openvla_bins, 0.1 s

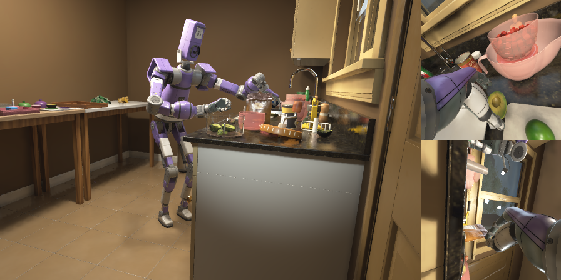R 105 -187 1602, 42 27 -87, 74 -66 15, 0, tips 15 41 123, 21 52 126, 4 52 124, -13 51 122. L 422 -211 1853, -2 100 6, -98 -1 -18, 87, tips 15 4 125, 24 -98 125, 6 -98 125, -10 -40 66. Base. Camera 1099, 4 -98 -19

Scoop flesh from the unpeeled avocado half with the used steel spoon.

124 129 129 133 133 118 27 128 124 128 128 133 128 128 132 128 128 133 128 128 128 128 128 128 128 231 128 128 128 128 128 128 128 128 128 128 128 128 128 128 128
